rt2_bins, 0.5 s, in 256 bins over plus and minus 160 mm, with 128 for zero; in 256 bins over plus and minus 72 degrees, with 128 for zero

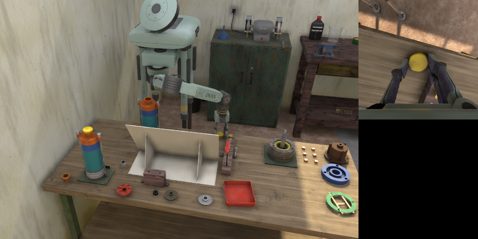R 320 414 28, 0 0 -100, -26 97 0, 44. Base. Camera 1956 509 1142, -83 -18 -53, -21 98 0

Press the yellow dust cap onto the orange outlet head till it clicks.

0 131 119 149 127 129 127 183 128 128 128
